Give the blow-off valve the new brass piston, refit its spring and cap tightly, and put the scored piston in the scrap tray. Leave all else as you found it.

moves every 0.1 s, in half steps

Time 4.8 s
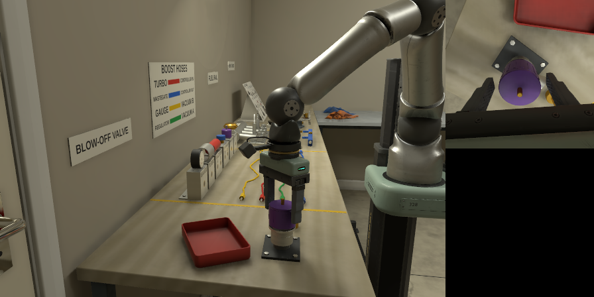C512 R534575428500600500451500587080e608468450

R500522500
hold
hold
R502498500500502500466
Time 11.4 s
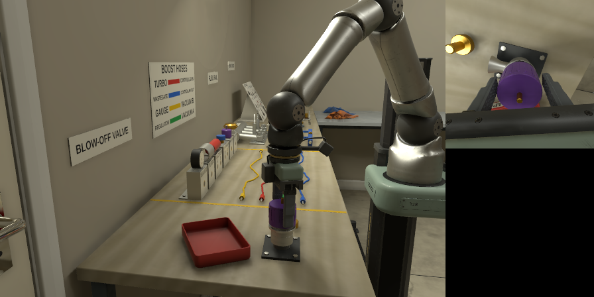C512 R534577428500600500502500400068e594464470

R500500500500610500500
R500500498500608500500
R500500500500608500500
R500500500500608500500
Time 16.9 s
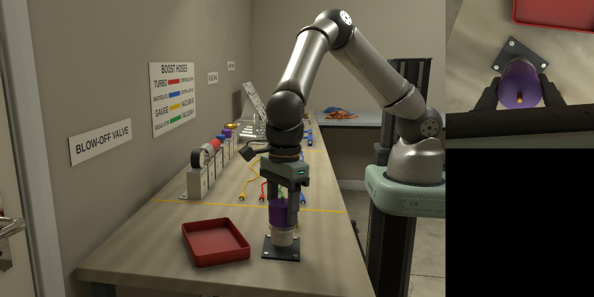C512 R534576428500600500448500586057e575473496

R500500500500480500511
R500500500500492500500
R500500500500504500500
R500502500500546500500
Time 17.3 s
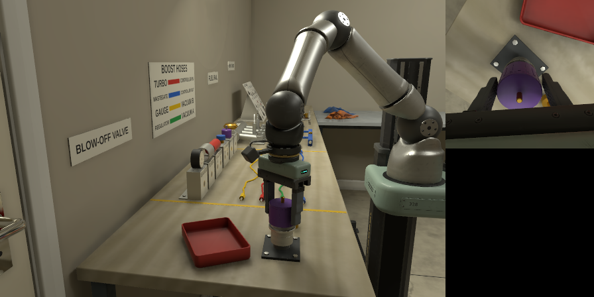C512 R533576428500600500442500581068e574473496

R502500498500588500500
R502500500500606500500
R500500500500608500500e519486474
R500500500500608500500
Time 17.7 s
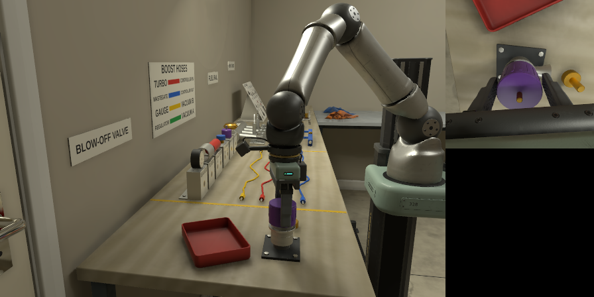C512 R534576428500600500511500599068e579470491

R500500500500610500500
R500500500500610500500
R498500500500608500500
R500500500500608500500
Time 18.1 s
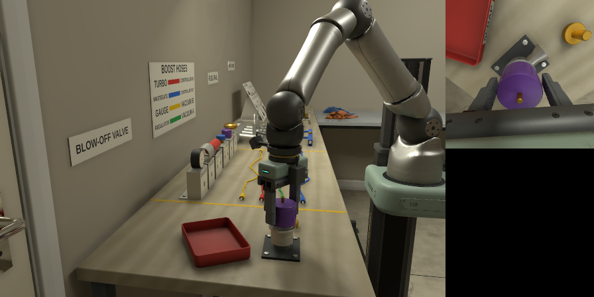C512 R534577428500600500581500559068e584467484

R500498500500608500500
R500500500500608500500
R500500500500608498500
R500500500500608498500e515496478
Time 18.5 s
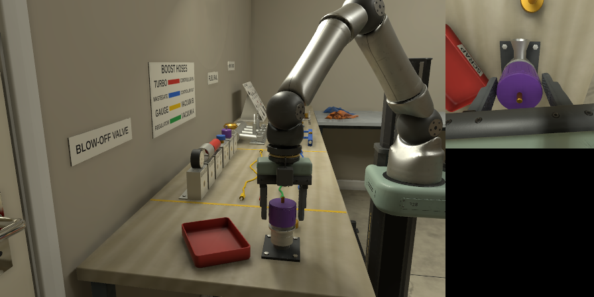C512 R534576428500600500598500480068e588465478

R500500500500610500500
R500500500502610500500
R502500500500608500500
R500500500500608500500
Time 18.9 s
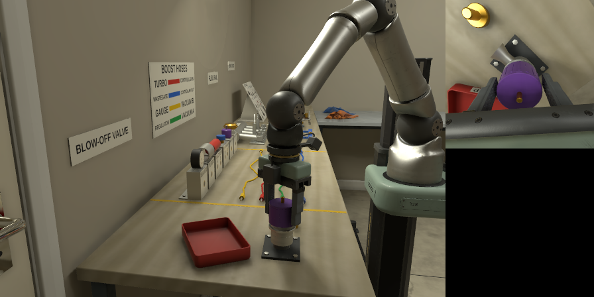C512 R534576428500600500551500414068e592464472

R500500500500608500500
R500500498500608500500e513500477
R500500500500610500500
R500500502500610500500
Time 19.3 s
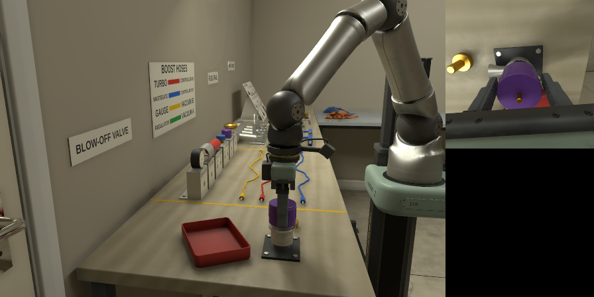C512 R534576428500600500471500404068e596464467

R500500500500608500500
R500500500500608500500
R500500500500608500500
R500500500500608500500
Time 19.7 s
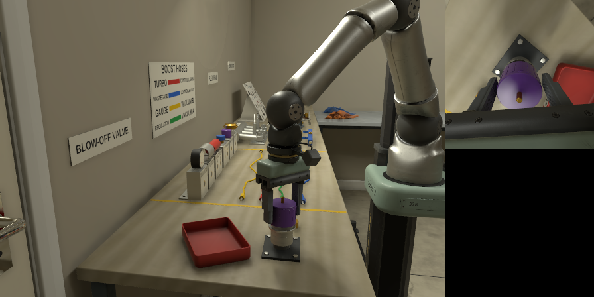C512 R534576428500600500410500456068e600465461

R500500500500610500500
R500500500500610500500e515506476
R500500500500608500500
R500502500500608500500
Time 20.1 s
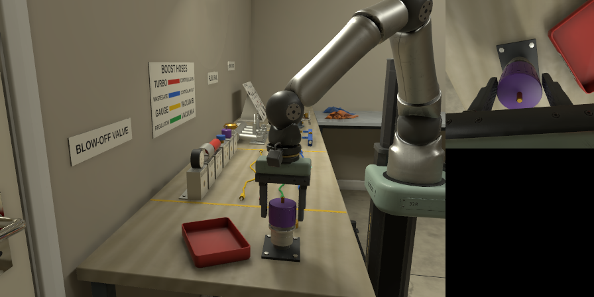C512 R533576429500600500407500537068e603466455

R502502498500604500500
R500500500500586500500
R500500502500560500500
R500500500502532500500
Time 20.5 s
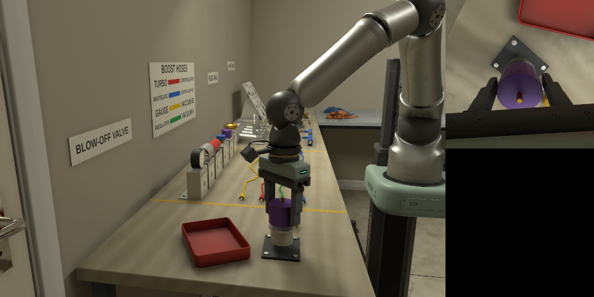C512 R534576428500600499448500585068e607469449

hold
R500500500500500500500
R500500502500498500478
hold
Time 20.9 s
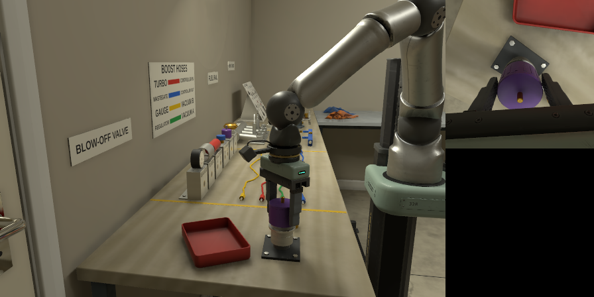C512 R534576428500600500452500588057e607469449

R500500500500500500500
hold
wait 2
R500500500500456500500
R500500500500410500500
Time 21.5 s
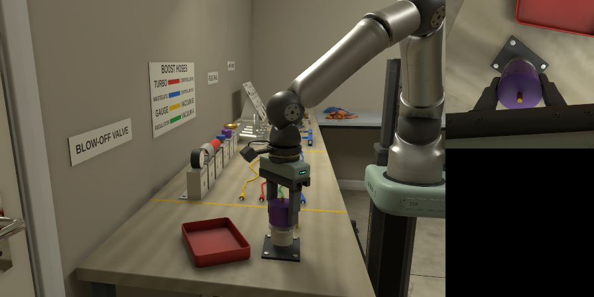C512 R534576428500600500441500581057e606468450

R500500500500396500500
R500500498500394500500e479488536
R500498498500394500500
R500498498500394500500
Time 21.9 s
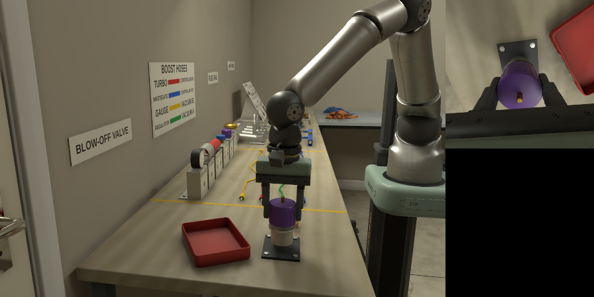C512 R534576429500600500401500513057e602466457

R500498498500394500500
R500498498500396500500
R500498498500396500500
R500498498500394500500
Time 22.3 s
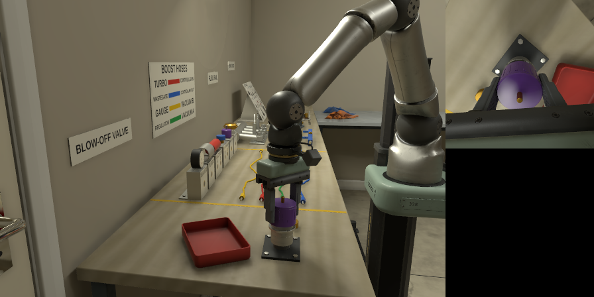C512 R533576428500600500421500438057e599465463

R500498498500394500500
R500498498500394500500
R502498500500394500500
R502498500500394500500
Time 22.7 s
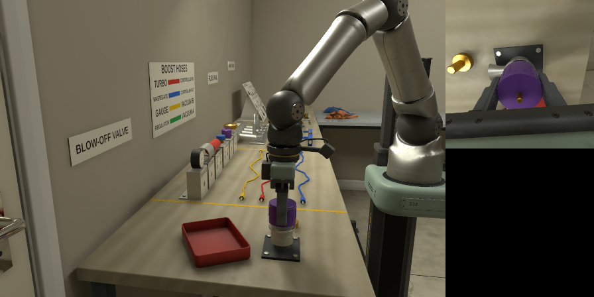C512 R533576428500600500490500400057e595464468

R502498500500396500500e480500530
R502498500500396500500
R502496500500394500500
R502496500500394500500
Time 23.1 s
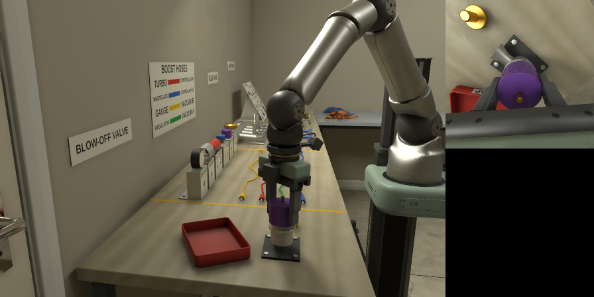C512 R533576428500600500565500424057e591464474

R502496500500394500500
R500496500500396500500
R500496500500396500500
R500496500500394500500
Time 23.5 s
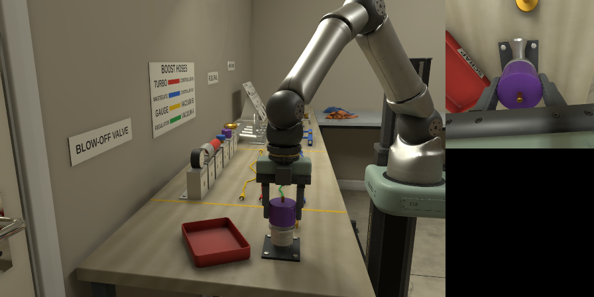C512 R534576428500600500600500493057e587465479

R500496500500394500500e480508532
R500496500500394500500
R500496500500394500500
R500496500500396500500
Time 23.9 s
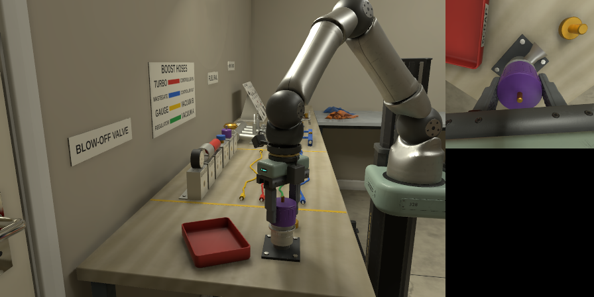C512 R534576428500600500574500567057e583467485

R500496500500396500500
R500496500500394500500
R500494500500394500500
R500494500500394500500e476516533
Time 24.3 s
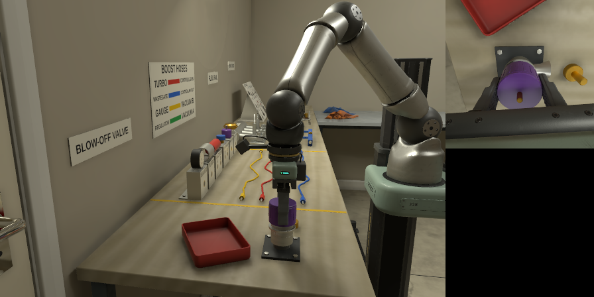C512 R534576428500600500503500600057e579470491

R500494500500396500500
R500494500500402500500
R500498500500438500500
R500502500
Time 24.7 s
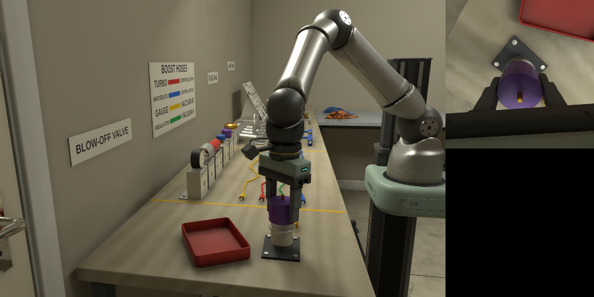C512 R533575428500600500441500581057e574473497

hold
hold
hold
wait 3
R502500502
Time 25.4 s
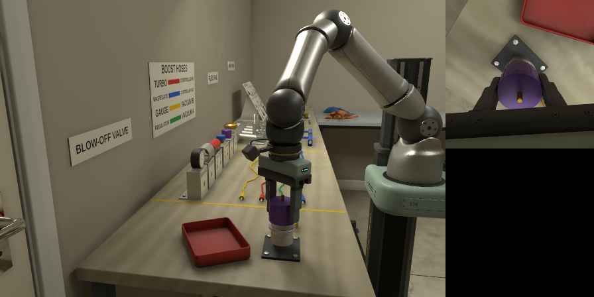C512 R534575428500600500440500580057e574473497

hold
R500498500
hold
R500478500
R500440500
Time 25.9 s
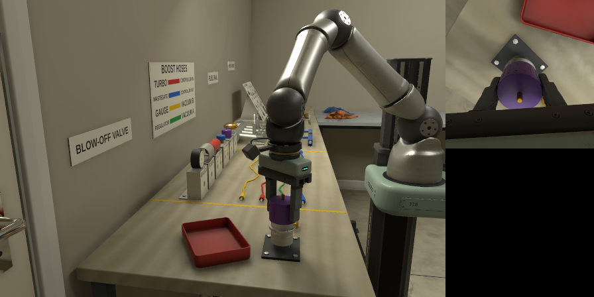C512 R534573428500600500440500580057e575472497

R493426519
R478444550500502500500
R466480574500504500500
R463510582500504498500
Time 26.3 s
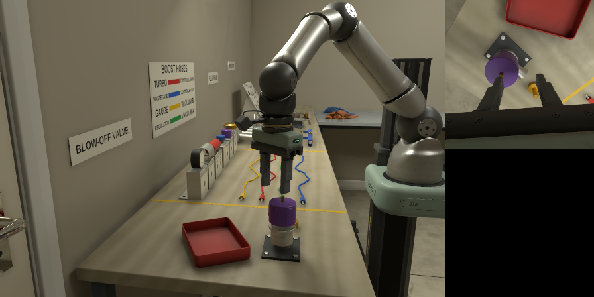C512 R530562438500600500442500581046e580467504

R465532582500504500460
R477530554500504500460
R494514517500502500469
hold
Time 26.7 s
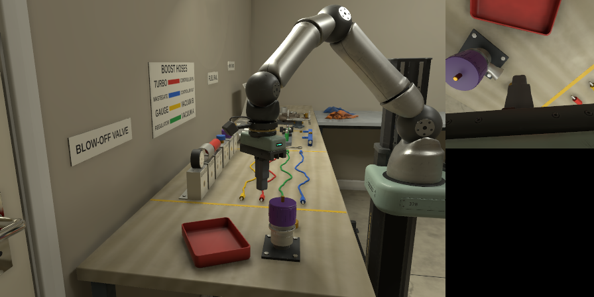C512 R525567449500600500443500582000e579468509

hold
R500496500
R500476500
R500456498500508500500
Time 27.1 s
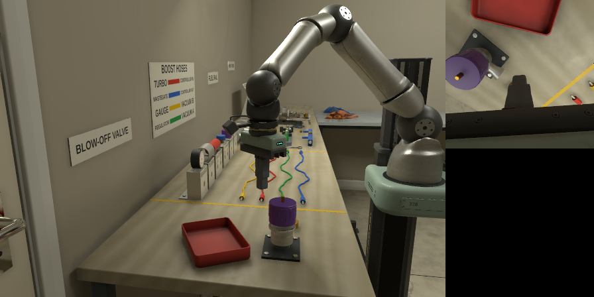C512 R525565449500600500443500582000e580468509

R508460487500546500500
R512478471500586500540
R515490462500604500540
R517494460500608500540
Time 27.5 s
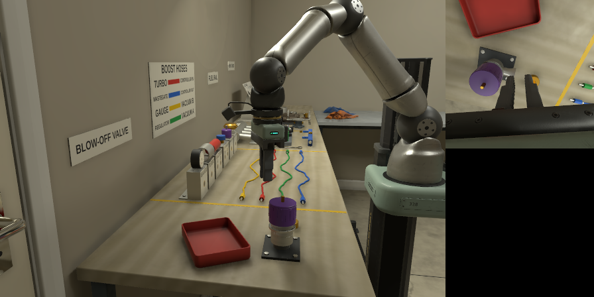C512 R527559444500600500494500600030e585463502

R517498460500610500540
R517500460500610500540
R517502462500610498500e511496459
R517502462500608500500e509498461
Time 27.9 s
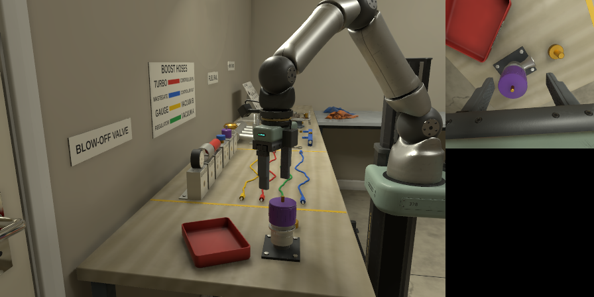C512 R531559435500600500570500571080e589461492

R515506462500606500500
R515508466500596500500
R508506481500558500500
R503502494500520500500
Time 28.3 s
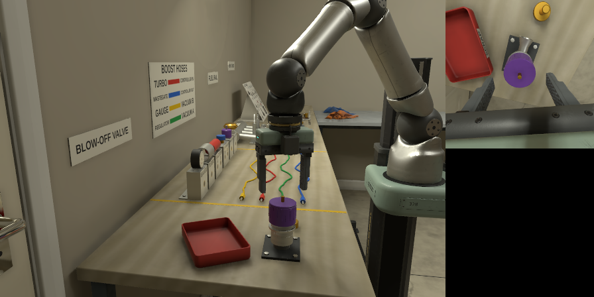C512 R534560428500600500599500514080e591461485

hold
hold
hold
hold
R498536500
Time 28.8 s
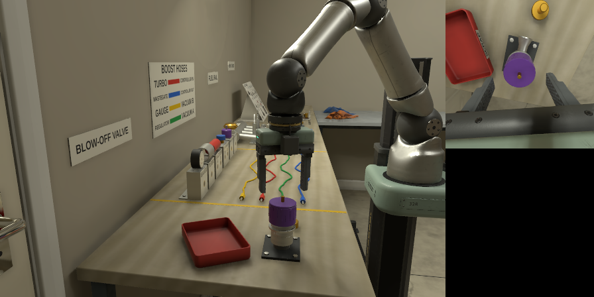C512 R534561428500600500599500513080e591461485

R498570500
R500574500
R502556500
R500530500
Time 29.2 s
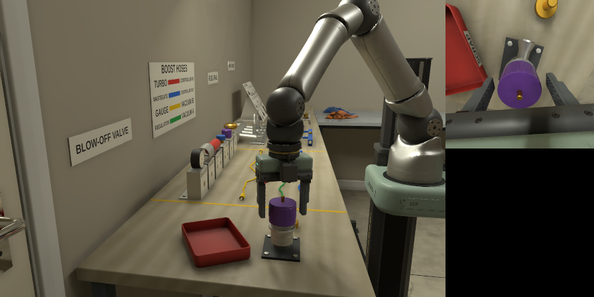C512 R534575428500600500599500513080e586465482

hold
hold
R502500500500500500466
hold
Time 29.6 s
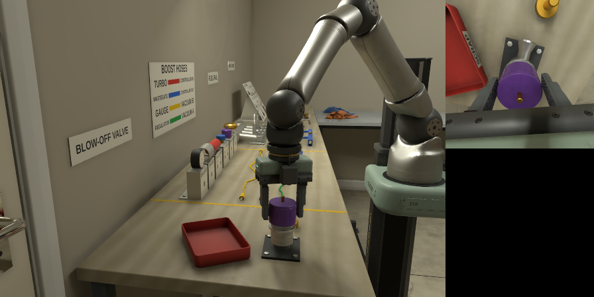C512 R534576428500600500599500513057e586466482

R500500500
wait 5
R498500498
hold
hold
R498498498500454500500
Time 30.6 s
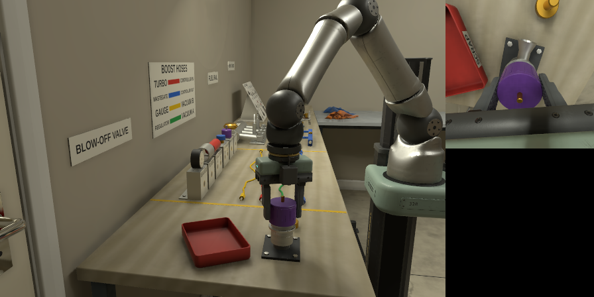C512 R534576428500600500599500517058e585466482

R498498498500408500500
R498498502500390500500e476512531
R498498500500384500500
R498498498500384500500
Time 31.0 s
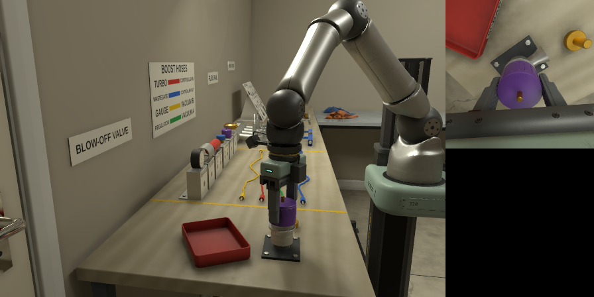C512 R534576428500600500557500582058e581468487

R498498500500384500500
R498498500500384500500
R498498500500384500500e471522535
R500498498500386500500
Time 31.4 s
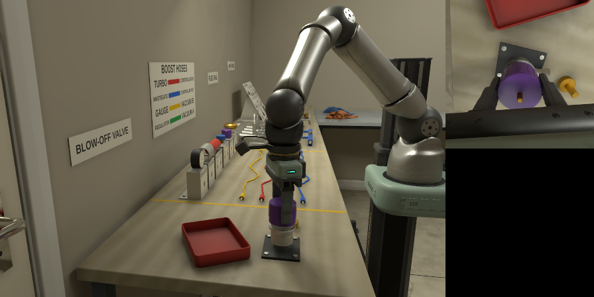C512 R533575428500600500478500598058e576471494

R502498498500392500500
R502498500500430500500
hold
hold
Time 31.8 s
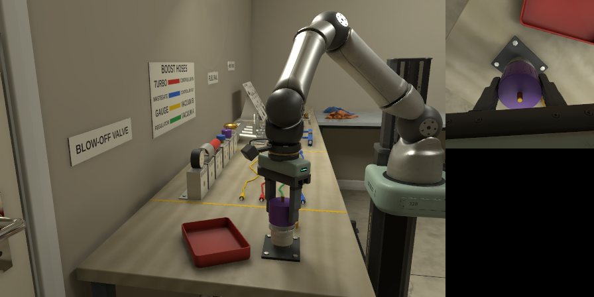C512 R533575428500600500441500581057e573474498

hold
R502494500500496500500
R502492500
R500488500500496500500
R500484500500496500500
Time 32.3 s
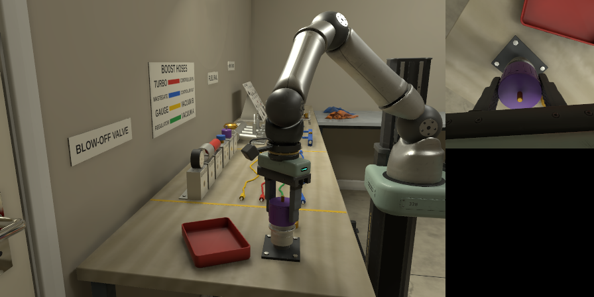C512 R533574428500600500440500580057e573474498

R500484500500496500500
hold
hold
hold
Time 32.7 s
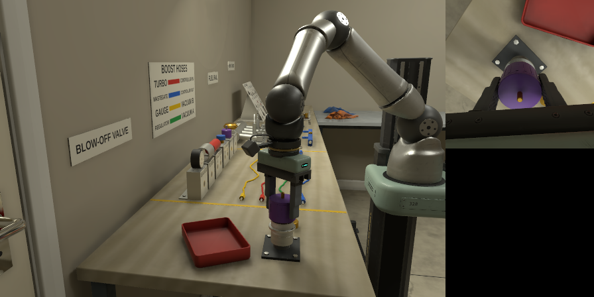C512 R533573428500600500439500579057e574473498

R500468500
R499440506
R487442535500502500500
R472466565500504500500
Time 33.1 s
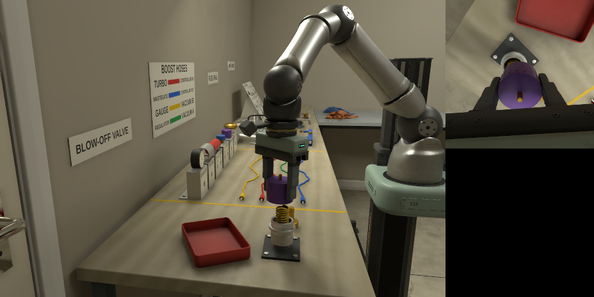C512 R531563433500600500440500580057e578469501

R464496580500506500500
R465522582
R466544580500504498500e486518545
R469558573500506498500e481526540
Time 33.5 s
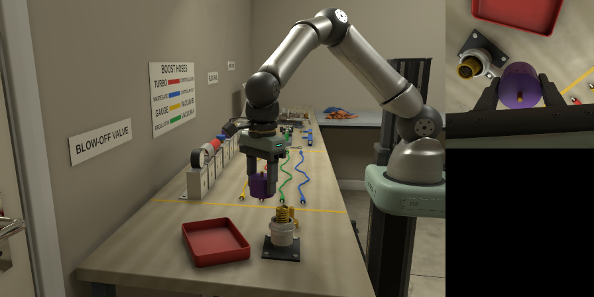C512 R523569451501600500443501582057e578470511

R477574554500506500500e475530525
R485584536502504502500
R492580517502502502500
R498566504
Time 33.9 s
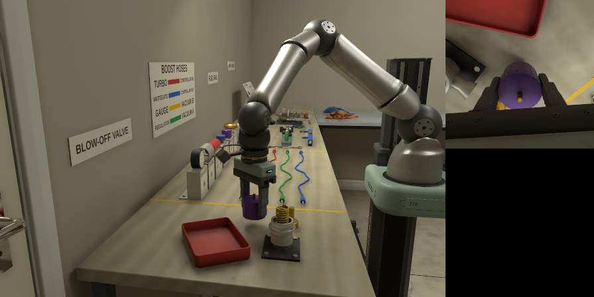C512 R521586457500600500445500583057e572477514

R500546500
R502528500
R500512500
R500502500
